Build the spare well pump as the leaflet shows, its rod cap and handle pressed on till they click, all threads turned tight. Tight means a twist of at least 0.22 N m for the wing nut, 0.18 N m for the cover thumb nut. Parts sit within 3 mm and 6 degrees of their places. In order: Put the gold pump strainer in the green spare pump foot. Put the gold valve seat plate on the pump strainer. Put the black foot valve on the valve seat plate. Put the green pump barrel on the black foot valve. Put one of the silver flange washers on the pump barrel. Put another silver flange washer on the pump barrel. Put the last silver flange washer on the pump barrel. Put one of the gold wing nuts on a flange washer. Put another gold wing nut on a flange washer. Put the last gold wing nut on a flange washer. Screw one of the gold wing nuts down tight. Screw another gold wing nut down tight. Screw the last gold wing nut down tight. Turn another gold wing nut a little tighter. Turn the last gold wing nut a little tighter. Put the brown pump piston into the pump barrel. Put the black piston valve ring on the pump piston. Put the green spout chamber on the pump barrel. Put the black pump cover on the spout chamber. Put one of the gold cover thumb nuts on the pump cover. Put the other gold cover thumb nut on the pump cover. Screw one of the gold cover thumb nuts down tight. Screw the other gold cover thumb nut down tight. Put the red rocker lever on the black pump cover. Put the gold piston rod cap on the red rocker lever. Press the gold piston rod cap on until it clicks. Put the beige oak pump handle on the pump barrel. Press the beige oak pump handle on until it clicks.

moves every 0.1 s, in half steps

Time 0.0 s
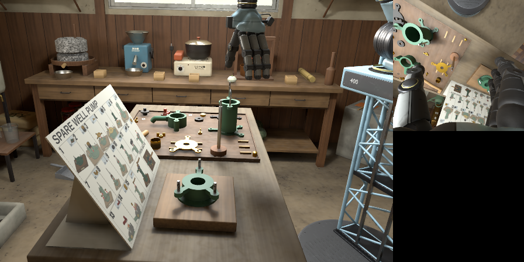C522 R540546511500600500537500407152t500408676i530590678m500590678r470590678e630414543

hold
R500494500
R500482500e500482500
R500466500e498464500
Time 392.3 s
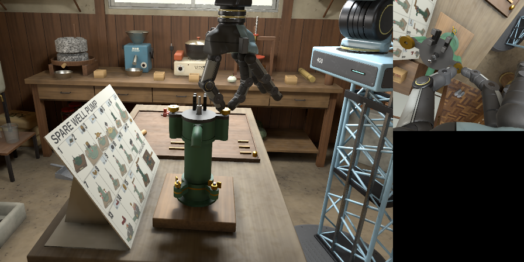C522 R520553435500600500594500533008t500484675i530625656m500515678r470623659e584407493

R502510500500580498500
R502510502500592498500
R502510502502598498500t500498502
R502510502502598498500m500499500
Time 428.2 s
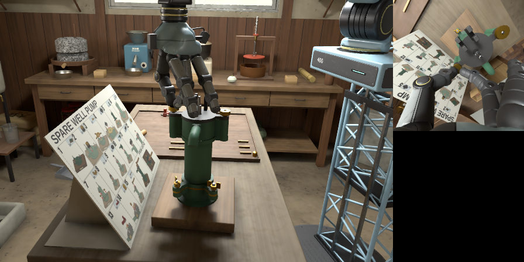C522 R489552437500600500554500416003t500486674i530611668m500512676r470610667e572419485

R498512502500594500500t500506498i500492505m500488496r500492505e516508464
R500512502500594500500i500492505m500489496r500493504e518508464
R500512502502594500500t500505498i500492504m500490496r500493504
R500512502502594498500t500504499m500492497r500494504
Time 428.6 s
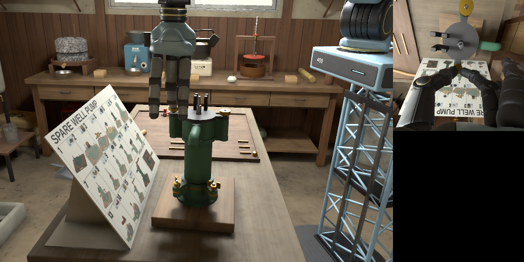C522 R489552437500600500486500401003t500486674i530601674m500513676r470602672e576420478

R500512502500594500500t500503499i500496502r500495503
R502512504500594500500i500495502m500493497r500494503
R502512504500594500500
R502510502502594500500m500492497e521516458
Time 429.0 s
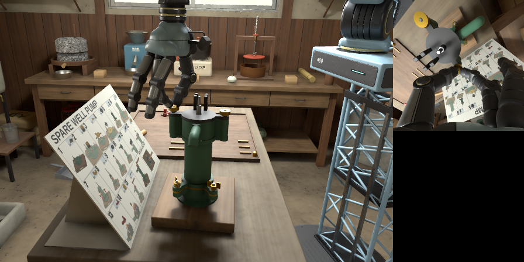C522 R488552438500600499425499434003t500487674i530595676m500513676r470596676e580421471

R502510502502594500500t500505498m500489496e521518454
R502510502500594500500t500506498m500487495e519518458
R502510502500594500500
R502510502502594500500
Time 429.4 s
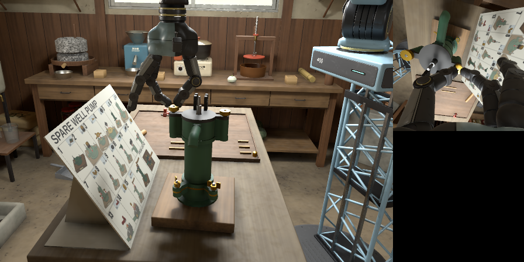C522 R488553438500600499400500499003t500487674i530595676m500513676r470595676e584425463

R502510500502592500500
R502510500500592500500
R504510500500594500500e519526460
R504510500502594500500e521528456
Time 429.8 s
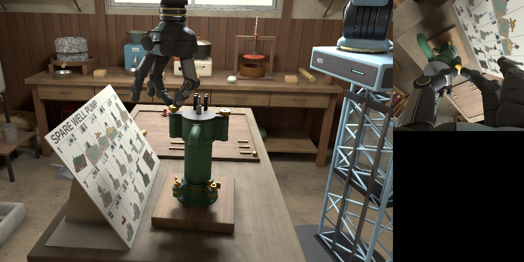C522 R488553438500600500423500563003t500487674i530595676m500513676r470595676e588428456

R504510500502594500500e519528458
R504510500500594500500e517530460
R502510500500592500500t500505498m500488496
R502510500502590500500
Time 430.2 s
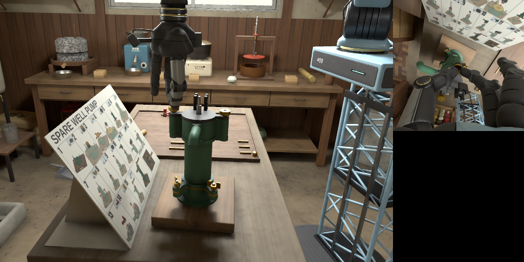C522 R489553438500600500482500598003t500487674i530595676m500513676r470595676e592433448

R502510498502590500500m500489496
R502510498500590500500t500504498m500490496e516534464
R502510498500590500500t500504499e514536463
R502510498500590500500m500491497e514536465
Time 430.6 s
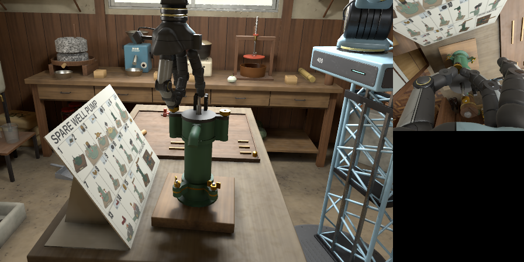C522 R489553438500600500547500588003t500487674i530595676m500513676r470595676e596440441

R502510498500580500500
R500510498500548500500
hold
R500510498502504498500t500503499m500493498
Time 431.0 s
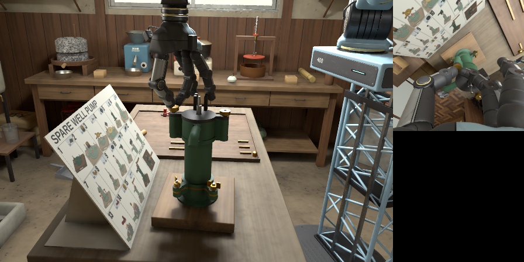C522 R489552438499600500571501570002t500486674i530595676m500512676r470598674e598443438

Rm500495498
Rt500502500i500501500m500496499r500498501
R498512500500496498500t500501500i500504498m500498499r500501500
R500508500i500506497r500504498
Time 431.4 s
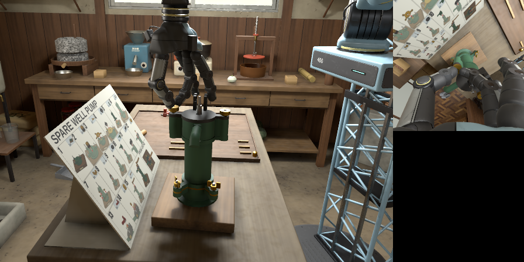C522 R489553438499600500573501568003t500486674i530597675m500512676r470599674e598443437

R500500500i500507497m500498500r500505498
R500496500500476496500m500496499
R498492500500444498500t500502499i500501500r500501500
R498492502500420500500t500501500i500499500m500498500e489472525
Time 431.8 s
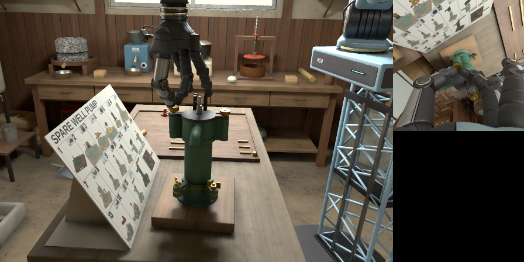C522 R489552438500600500551500586003t500486675i530603673m500512677r470603673e597441439

R498494502500410500500i500502498m500499500r500502499e487472527
R500498500500410498500t500497501i500516489m500505502r500516489
R500498500500410498500i500520487r500516489
R500498502500410500500i500518487r500515489
